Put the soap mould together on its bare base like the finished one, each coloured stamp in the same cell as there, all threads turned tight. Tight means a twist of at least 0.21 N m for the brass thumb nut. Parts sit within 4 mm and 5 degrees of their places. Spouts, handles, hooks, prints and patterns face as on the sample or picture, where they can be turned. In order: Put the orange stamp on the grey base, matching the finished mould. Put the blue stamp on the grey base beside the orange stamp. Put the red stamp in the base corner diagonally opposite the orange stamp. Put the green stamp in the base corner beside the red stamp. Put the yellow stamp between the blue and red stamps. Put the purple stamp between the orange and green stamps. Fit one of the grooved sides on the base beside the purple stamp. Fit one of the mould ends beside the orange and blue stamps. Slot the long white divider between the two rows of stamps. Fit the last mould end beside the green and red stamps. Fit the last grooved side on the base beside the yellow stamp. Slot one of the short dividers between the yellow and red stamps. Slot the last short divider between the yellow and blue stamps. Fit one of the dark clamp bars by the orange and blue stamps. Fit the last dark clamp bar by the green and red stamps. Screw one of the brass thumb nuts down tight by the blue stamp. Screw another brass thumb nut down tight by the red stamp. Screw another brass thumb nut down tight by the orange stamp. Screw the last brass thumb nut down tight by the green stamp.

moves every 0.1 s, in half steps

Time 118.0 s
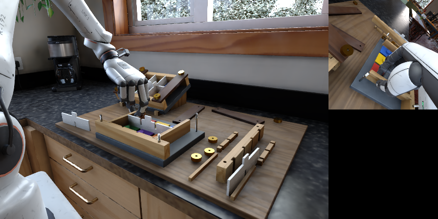C519 R472568435503600494578494438006t522552677i534580678m510580678r486560580l469560572e433461362

Rt500499500i500501500m500501500
Rt500499500i499502500
Rt500499500i499502500m500502500
Rt500498500i500502500m500502500
Rt500496500i500504500m500506500r500499502l500499502
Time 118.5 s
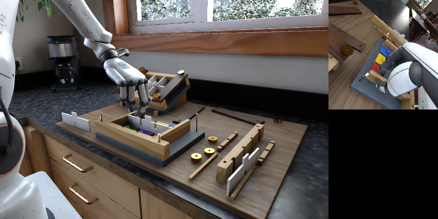C519 R472568435503600494578494438012t522550677i533583678m510583679r486560580l469560572e433461362

Rr501496504l500500504
Ri500502500m499503500r500498508l500498505
Rm499500499r500499506l501497508
Rr500500505
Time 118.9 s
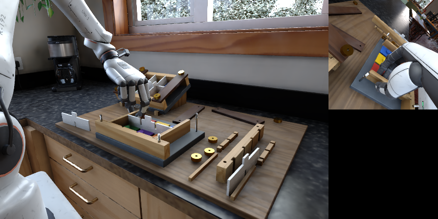C519 R472568435503600494578494438019t521547677i533586678m509587678r486557587l469557578e433461362

R501488497r500500503l501500504
R501474497500498500500r500500503l501500502
R507454493500492500500r500500503l501500502
R515442486500484500500t500497500i500503500m500503500r500500503
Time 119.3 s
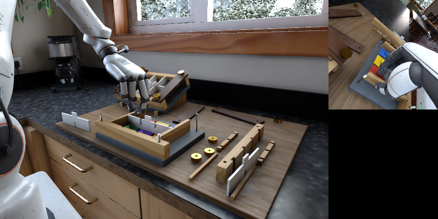C519 R473563435503600494580494440019t521546677i533586678m509586678r486557591l470556583e432459360

R530446477502466499500t500493500i500507500m500507500r500500503l500499502
R544460468502450499500
R554478462500440500500
R558490461500436500500
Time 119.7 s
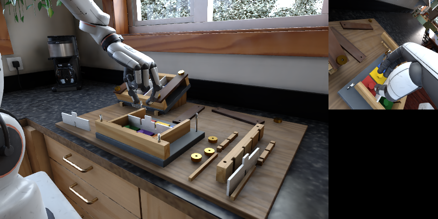C519 R481555430504600496595495470032t521540677i533593678m509593678r486557594l469555585e432452342

R562496459502432499500
R561496458503432498500
R560498456502432496500
R556498458502434499500
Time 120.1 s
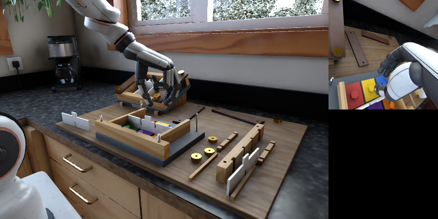C519 R495554421505600499598496520032t521540677i533593678m509593678r486557594l469555585e429449321

R549498465502446499500
R541496472502456499500
R535498476502460499500
R533498477502466499500
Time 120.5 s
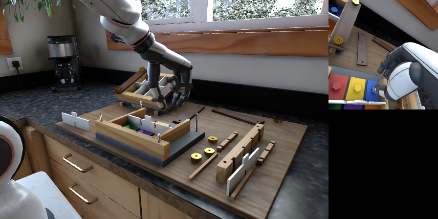C519 R503554415504600501584497554032t521540677i533593678m509593678r486557594l469555585e424450313

R528498480502472499500
R525498484502476499500
R523498484502478499500
R521498485502478499500
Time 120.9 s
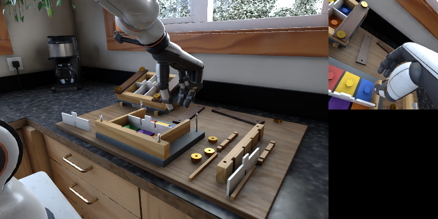C519 R509554412504600502572496570032t521540677i533593678m509593678r486557594l469555585e423450313

R523498484500478500500
R524498485500476500500
R524500485500476500500
R523500484500474500500
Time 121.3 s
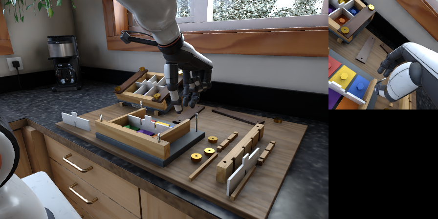C519 R514554409503600503558496581032t521540677i533593678m509593678r486557594l469555585e424449315

R523498484500474500500
R524498485500476500500
R527498483500470500500
R535500476500462500500
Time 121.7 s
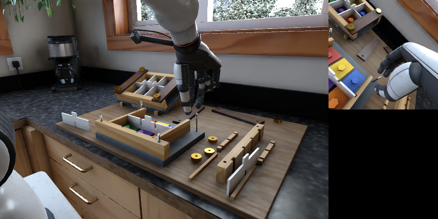C519 R519554406503600504541496591032t521540677i533593678m509593678r486557594l469555585e429449319

R541498472500456500500
R548500470500448500500
R554500466498440501500
R560500460498434504500
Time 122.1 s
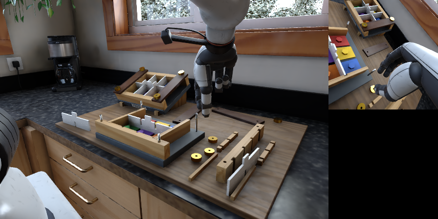C519 R529553400502600505503495600032t521540677i533593678m509593678r486557594l469555585e444451326

R562500459498434504500
R560500460497434502500
R562500459497432502500
R559506463497436502500
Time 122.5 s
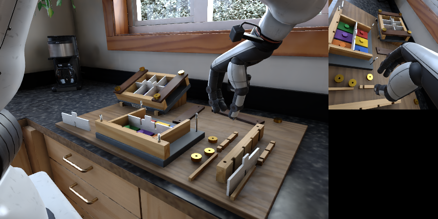C519 R542553392499600505454495589032t521540677i533593678m509593678r486557594l469555585e468459331

R559514463496436500500
R545528470496446500500
R530546479496464500500
R516548488496480500500
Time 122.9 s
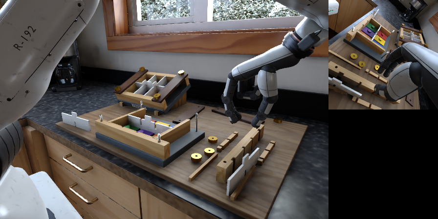C519 R552558385497600504424495565032t521540677i533593678m509593678r486557594l469555585e486472336

R506538494496492500500
R498522497
hold
hold
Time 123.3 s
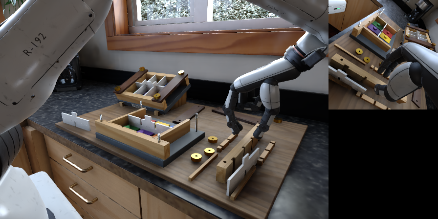C519 R553564384496600502422496562032t521540677i533593678m509593678r486557594l469555585e488475337

hold
hold
R498498501
R497498502
hold
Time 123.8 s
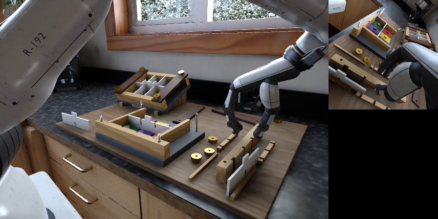C519 R553564385497600502422496563032t521540677i533593678m509593678r486557594l469555585e488475337

hold
R497500499
R497510499
R497522499
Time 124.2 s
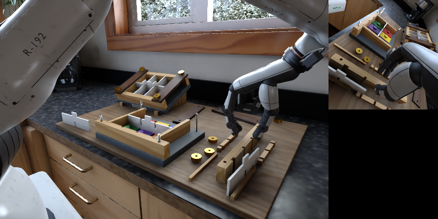C519 R552566385497600502422496563032t521540677i533593678m509593678r486557594l469555585e488475337

R499532498
R499538498
R499530498
R497518499
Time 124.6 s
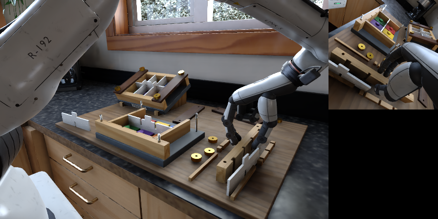C519 R553573385496600502422496563032t521540677i533593678m509593678r486557594l469555585e490477338

hold
Rt500505500i500497500m500498500
R499498498t500507500i500495500m500496500
Rm500496500
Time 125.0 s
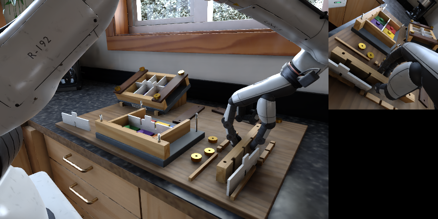C519 R552574385497600502422496563024t521544677i533589678m509591678r486557594l469555585e490477338

Rt500505500i500495500m500496500
Rt500500499i500495500m500496500
Rt500499500i500495500m500496500
Ri500500499m500495500
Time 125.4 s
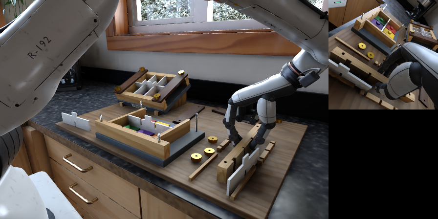C519 R552574385497600502422496563020t521544677i534585678m509586678r486557594l469555585e490477338

Ri500502500m500495500
Rt500502500i500498500m501500500
Rt501516495i499491498m500495497r500500498l501501498
Rt503529490i498484495m499489494r500500496l501501496
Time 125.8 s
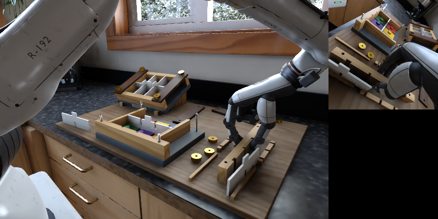C519 R552574385497600502422496563017t521546677i534584678m509585678r486557593l470556584e490477338

Rt504538485i497482493m499484492r500500496
R497496499t504536486m499484492r500500496l501501496
R497486499i496481493m499483492r500500496l501501496
R497474499r500500496
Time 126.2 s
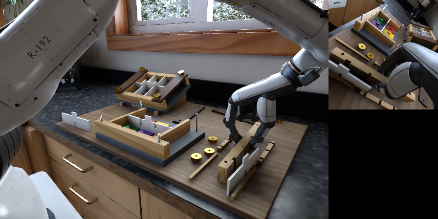C519 R552572385496600502422496563016t521547676i534584678m509584677r486557587l470557579e490476338

R497452502500502500500r500501496l500501497
R492436505500506500500r500501496l500501497
R482428513500514500500
R470432521500522500500r499501496l500501497
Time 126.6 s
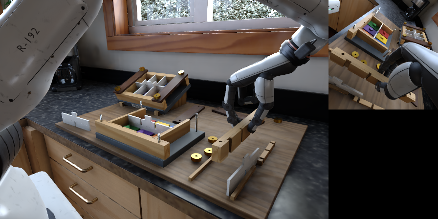C519 R550559387497600502427496568016t521547676i533584678m509584677r486558583l470558575e485472337

R456444532500536500500
R445458541500546500500
R440472547502550499500r500502498l500501498
R438482548502552499500
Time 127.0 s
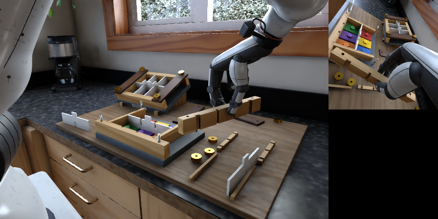C519 R539552396498600502453497588016t521547676i533584678m509584677r486559580l469560573e470461334

R437488546502552499500
R438488548502552499500
R440488547503550498500
R440488547503550498500
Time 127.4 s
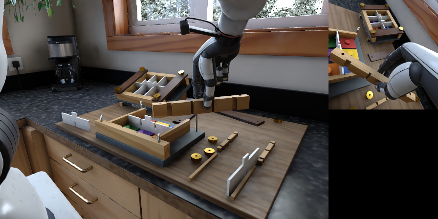C519 R526550407499600503490497600016t521547676i533584678m509584677r486560579l469560572e450453330

R439488545502552499500
R439488545502552499500
R444488542502546499500
R449490539502542499500
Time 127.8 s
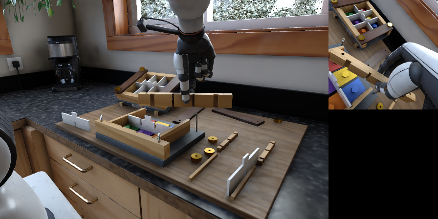C519 R514548417499600502527498596016t521547676i533584678m509584677r486560579l469560572e435450323

R455490537502538499500
R462492530501532497500
R465492527502530499500
R466492526502528499500
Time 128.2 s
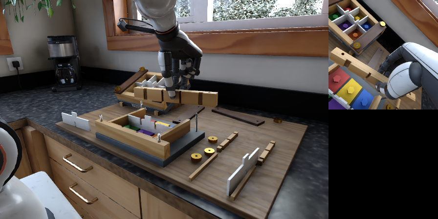C519 R506547423501600502550498587016t521547676i533584678m509584677r486560579l469560572e428449319

R466500526502526499500
R469506526502526499500
R478516518501518502500
R491520508501508502500
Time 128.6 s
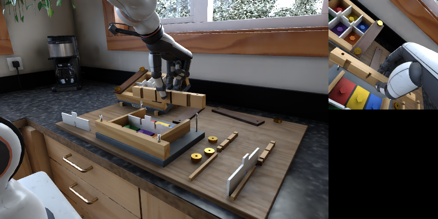C519 R501550428502600502562497578016t521547676i533584678m509584677r486560579l469560572e428449318

R497514499
R499504498
hold
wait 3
R501496497
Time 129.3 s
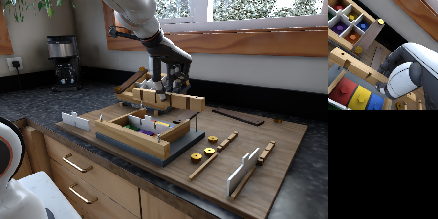C519 R501551428501600502563497578016t521547676i533584678m509584677r486560579l469560572e428449318

R502496496
hold
hold
hold
R501504497503502501500
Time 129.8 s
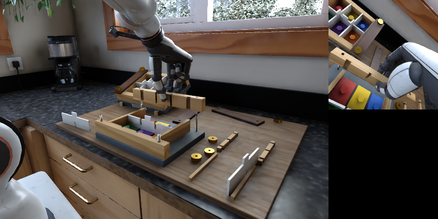C519 R501551428501600502563497578016t521547676i533584678m509584677r486560579l469560572e428449318

R502512496504504502500
R501516497
R501516497
R500516500
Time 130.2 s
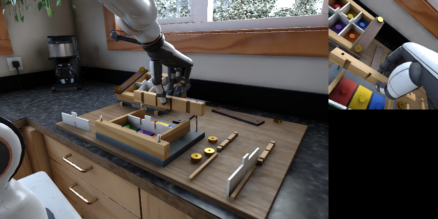C519 R501554428500600504564497577016t521547676i533584678m509584677r486560579l469560572e429449319

R499518498
R499516498
R501510497502500499500
R501506497
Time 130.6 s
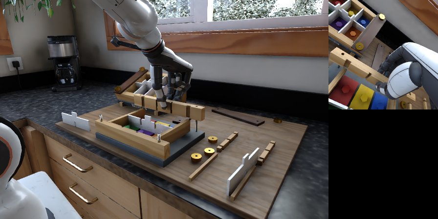C519 R501558428501600504564496577016t521547676i533584678m509584677r486560579l469560572e430449321

hold
hold
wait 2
R500498500
R500502500
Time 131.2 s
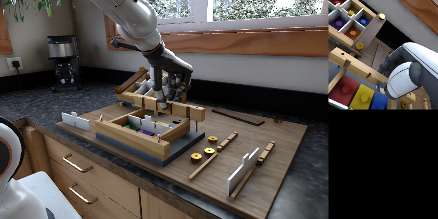C519 R501559428501600504564496577016t521547676i533584678m509584677r486560579l469560572e430449321

R502504499
R501504497
R499504498
hold
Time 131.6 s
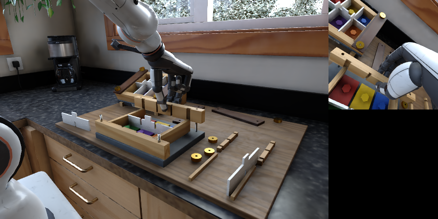C519 R501560428501600504564496577016t521547676i533584678m509584677r486560579l469560572e430449321

hold
R501498497
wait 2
R500506500
R500514500
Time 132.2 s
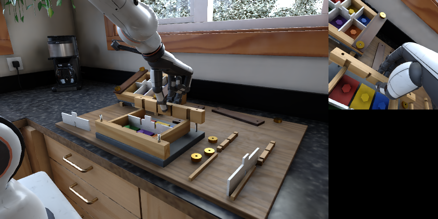C519 R501561428501600504564496577016t521547676i533584678m509584677r486560579l469560572e430449322

R502522499
R502526499
R502524499
R500520500
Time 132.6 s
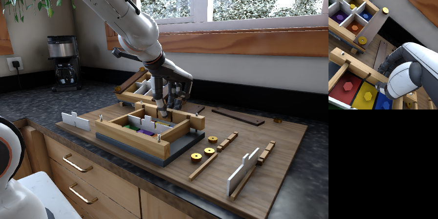C519 R501566428501600504564496577016t521547676i533583678m509584677r486560579l469560572e432449324

R499514498
R499512498
hold
R501500497
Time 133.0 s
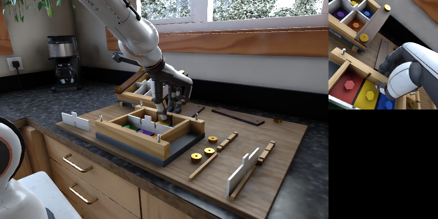C519 R501569428501600504564496577016t521547676i533583678m509584677r486560579l469560572e433450326

hold
hold
R499500498t504527491i498486495m499488495
Rt501509498i499495499m500496499
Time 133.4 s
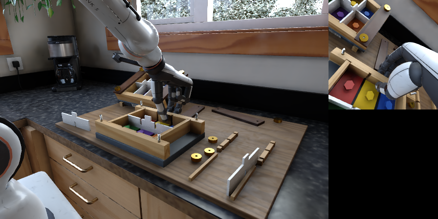C519 R501569428501600504564496577016t521547676i534584678m509584677r486560579l469560572e433450326

Rt500499500i500501500m500501500
Rt500499500i500501500m500501500
Rt500499500i500502500m500502500
Rt500498500i500502500m500502500
Rt500496500i500506500m500505500r500499502l500499502
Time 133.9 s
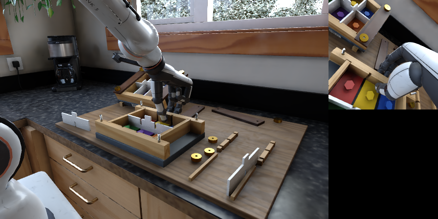C519 R501569428501600504564496577021t521544677i534586679m509587678r486560579l469560572e433450326

Rr500496504
Rt500498500r500498508l501497507
Ri500501500r500499506l502496506
R502496499t501501500r500500504l501498507
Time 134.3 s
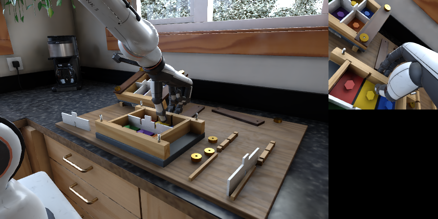C519 R501569428501600504564496577029t521541677i534592678m509591678r486557586l469556578e433450326

R502488499r500501505l500500504
R499476498t500504500i500496500m500497500r500500507l500500505
R494462499t500505500i500494500m500495500
R487452501t500505500i500494500
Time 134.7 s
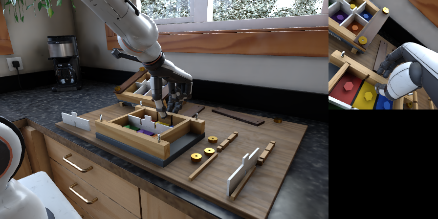C519 R501565428501600505564496577023t521544677i534588679m509589678r486557593l470556584e432449323

R467462504t500501500i500498500m500499500
R444478509500498500500t501509497i499495498m499496498r500500498l501500499
R420494512t500502500i500499500m500498500r499500500l501500500
R402498516500496500500t500505499i500496499m500497499r500500499l500500499
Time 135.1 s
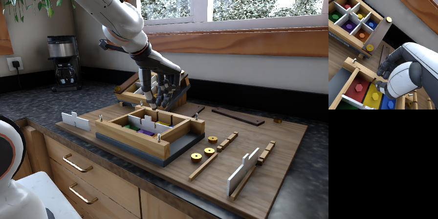C519 R490559430501600505564496577012t522551675i533583677m509584677r486557593l470556584e428449317

R393500517t501511497i499494498m500495498r500501496l500501497
R389500519500496500500t500498501i500501500m500500501r500500501l500500501
R387500518498496501500
R389500519r500500503l500500502
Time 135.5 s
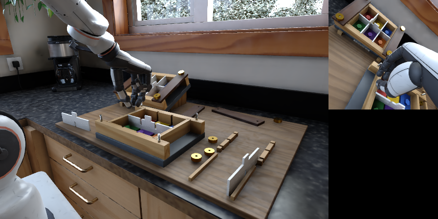C519 R467559435503600504562495579011t522551676i533583677m509583678r486557593l470556584e427449313

R388502520499496503500
R389502519
R388502517499496503500l501500500
R387502518499496503500
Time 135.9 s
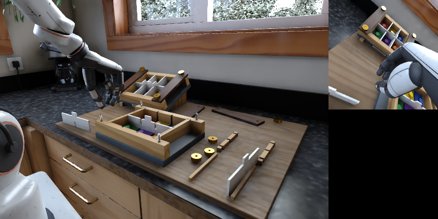C519 R443559439504600505560494580015t522548677i533584678m509584678r486558594l470556584e429449314

R389502519499496503500
R391502518499496503500
R395502516499496503500
R403502515498496501500
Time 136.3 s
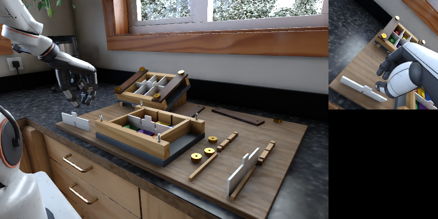C519 R419559444504600505558494581015t522548677i533584678m509584678r486558594l470556585e428449322

R423510512
R446520508498496504500
R472524504
R491520501
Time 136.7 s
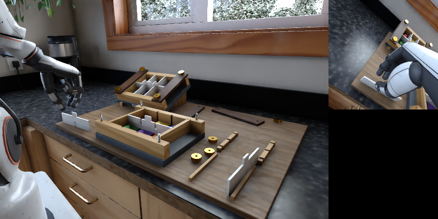C519 R406563446504600504557494582015t522548677i533584678m509584678r486558594l470556585e424450329

R501512497
hold
hold
hold
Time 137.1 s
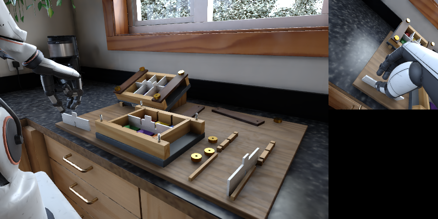C519 R406564446503600504557495582015t522548677i533584678m509584678r486558594l470556585e424450330

R502510499
R502520499
R502532499
R502534499
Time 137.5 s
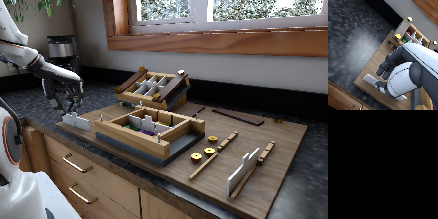C519 R406569446503600504556495582015t522548677i533584678m509584678r486558594l470556585e423450332

R501528497
R502516499
hold
R501502497t500504500i500498500m500497500
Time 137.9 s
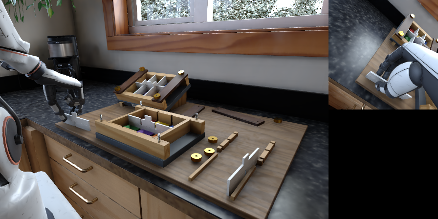C519 R406573446503600504557495582015t522548677i533584678m509584678r486558594l470556585e422451335

Rt500506500i500495500m500494500
hold
Rt499505500i500495500m500494500
Rt499505500i500495500m500494500
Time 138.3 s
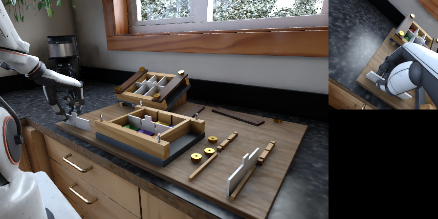C519 R406573446503600504557495582004t522554677i534579678m509578678r486558594l470556585e422451334

Rt500501500i500495500m500499500
Rt500503499i500499500m500498499
R502500499t501510496i499497498m499495497r500500498l500500499
Rt501517494i498495497m499492496r500500496l500500496
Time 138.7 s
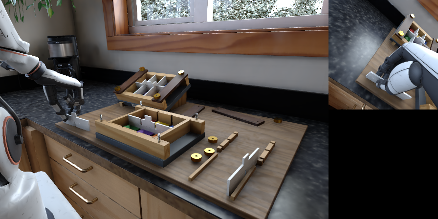C519 R406573446503600504557495582002t522554677i534577678m509577679r486558594l470556584e422451334

Rt502521493i498491497m499489495l501500496
R502496499i498491497r500500496l501501496
R502488499r500500496l501501496
R502474499r500500496
